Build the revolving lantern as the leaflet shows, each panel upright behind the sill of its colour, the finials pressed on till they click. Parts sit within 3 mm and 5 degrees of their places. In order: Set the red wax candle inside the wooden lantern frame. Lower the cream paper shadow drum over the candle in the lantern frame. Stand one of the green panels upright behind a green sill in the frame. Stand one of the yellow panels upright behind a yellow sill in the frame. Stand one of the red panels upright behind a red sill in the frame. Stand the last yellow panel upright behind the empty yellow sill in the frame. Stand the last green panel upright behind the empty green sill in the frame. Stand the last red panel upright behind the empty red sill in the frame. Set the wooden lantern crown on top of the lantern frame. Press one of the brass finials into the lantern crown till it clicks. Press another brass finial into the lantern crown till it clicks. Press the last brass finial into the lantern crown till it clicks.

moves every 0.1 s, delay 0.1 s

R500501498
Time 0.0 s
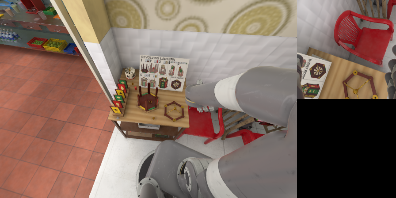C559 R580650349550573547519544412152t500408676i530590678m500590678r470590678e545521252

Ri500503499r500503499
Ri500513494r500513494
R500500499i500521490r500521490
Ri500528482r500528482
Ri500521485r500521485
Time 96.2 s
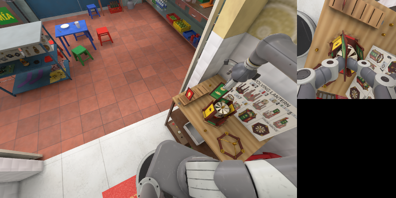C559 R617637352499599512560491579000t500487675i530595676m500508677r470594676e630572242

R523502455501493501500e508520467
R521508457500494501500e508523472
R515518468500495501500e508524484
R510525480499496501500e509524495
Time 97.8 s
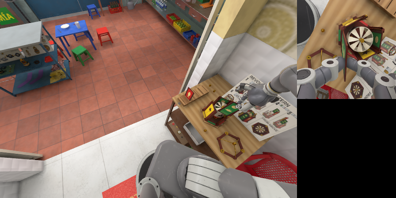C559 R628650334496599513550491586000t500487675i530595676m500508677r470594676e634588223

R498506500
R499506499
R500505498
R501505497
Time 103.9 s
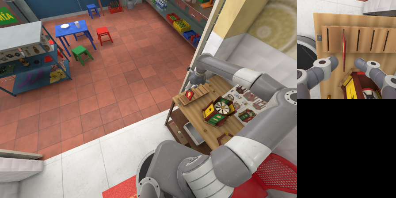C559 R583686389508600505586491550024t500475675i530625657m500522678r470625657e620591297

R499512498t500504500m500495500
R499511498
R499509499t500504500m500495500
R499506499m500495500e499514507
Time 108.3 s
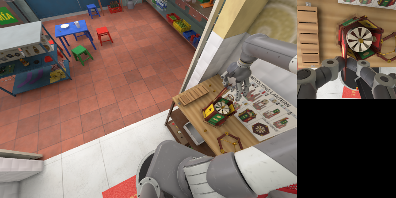C559 R622648365513599497550491414000t500486675i530595677m500507678r470595676e608550269

hold
hold
R499502498
R498504497
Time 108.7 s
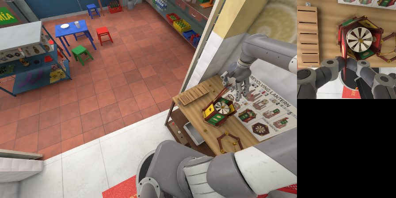C559 R622648365513599497550491414000t500486675i530595677m500507678r470595676e608550269

R498505497
R498506498
R499506499
R499506499
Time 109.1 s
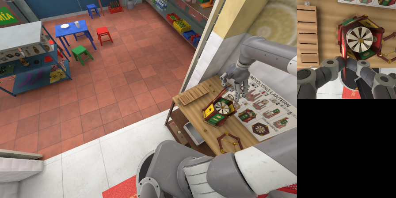C559 R622651365513599497550491414000t500486675i530595677m500507678r470595676e609551269

R498505498
R497505498
R497504498
R497504498
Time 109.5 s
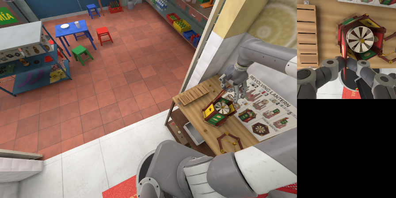C559 R621653365513599497550491414000t500486675i530595677m500507678r470595676e609551269

R498504498
R499505498
R499505499
R499505499
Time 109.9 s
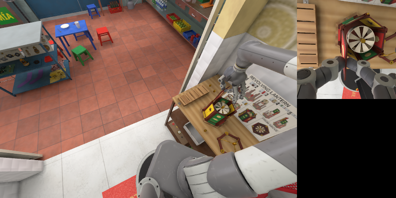C559 R621655365513599497550491414000t500486675i530595677m500507678r470595676e610552270

R499503499
hold
hold
R501504499500500501500e509516512
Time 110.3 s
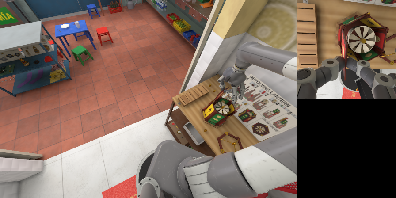C559 R621656365513599497550491414000t500486675i530595677m500507678r470595676e610552270

R503508500499500502500e512520515
R506511502498501504500
R506512503498501505500
R505514502498500504500
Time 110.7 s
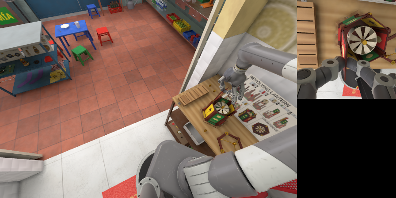C559 R624661366507600494550491414000t500486675i530595677m500507678r470595676e614558272

R504515501498500503500
R502519500
R501524500
R500529499
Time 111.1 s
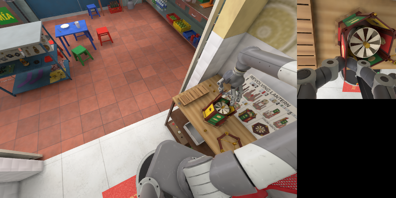C559 R625670367505600492550491414000t500486675i530595677m500507678r470595676e617563276

R499531499
R498532499
R498531499e510527515
R499527498
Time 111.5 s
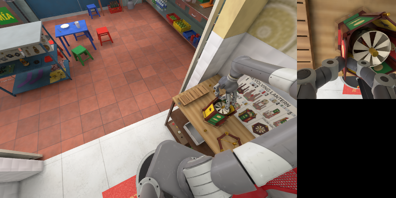C559 R625684366505600492550491414000t500486675i530595677m500507678r470595676e620571279

R500522498
R499516499
R499511499
R499506499
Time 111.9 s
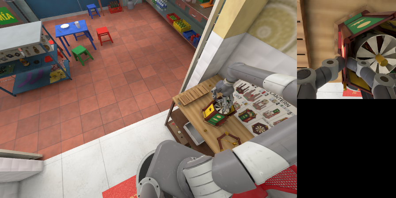C559 R625690367505600492550491414000t500487675i530595677m500507678r470595676e622575281

hold
hold
R499501498t500504498m500493497
R500499497t500499500m500499500
R500494498t500499500m500502500
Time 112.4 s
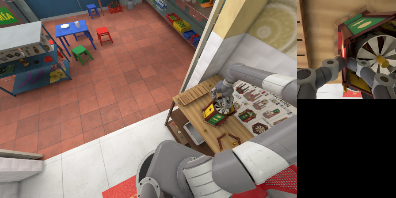C559 R625690366505600493550491414000t500485675i530595677m500507678r470595676e622574280

R499488498t500498500m500503500
R500479497500502499500t500497500m500504500
R501472493499503498500t500492500i500509496m500510500r500509496
R503470482499505496500t500482499i500517491m500518500r500519490
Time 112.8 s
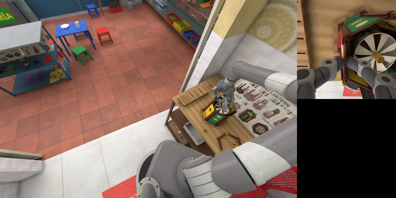C559 R625683366506600492548490413005t500482676i530595677m500511678r470595676e619569278

R506473471498507494500t500480500i500517490m500521500r500520489
R509479462498509492500t500486500i500515490r500515490e490480487
R511486457498510491500t500494500i500513490r500508494
R511492454498511490500i500512490m500504500r500505496
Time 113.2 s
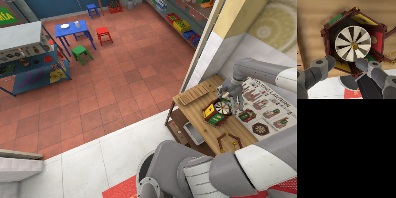C559 R629673352515598489536484408043t500465676i530614666m500531678r470615665e613555268

R511494454498512489500i500509493r500505496
R510497455499512489500r500505496
R510499456499511489500r500505495e488488496
R511501456499511489500r500505495e491491498
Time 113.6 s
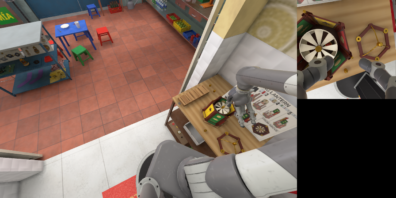C559 R635670330531594483514478403045t500465676i530625657m500533678r470621661e604544261

R510504457500511488500e492494502
R510509457500511488500
R509513458501511488500
R509518460501511487500
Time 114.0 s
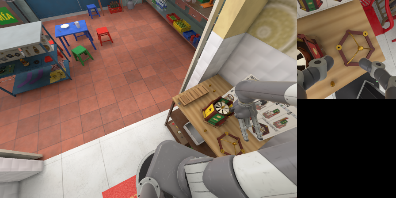C559 R641674311543587478493479402045t500465676i530624657m500533678r470620661e598539259

R508524462501510487500e514514516
R507531467502509487500e523523520
R506538472502509488500e529531526
R504543478502508489500e533539533
